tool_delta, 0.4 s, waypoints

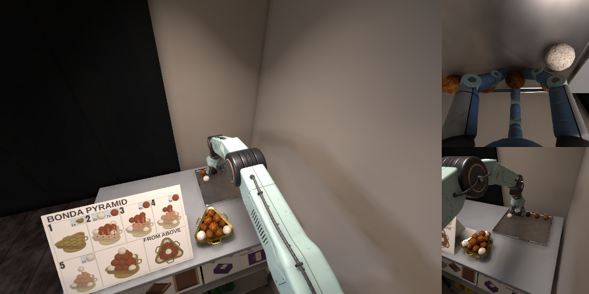R -41 710 732, -7 97 23, -97 -12 21, 30, tips 0 -23 147, 20 11 147, -20 11 147. Base. Camera 739, 0 59 81, 100 0 0

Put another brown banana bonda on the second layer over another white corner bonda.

R517493463500501500484t500506498i493495497m507495497 B500500500
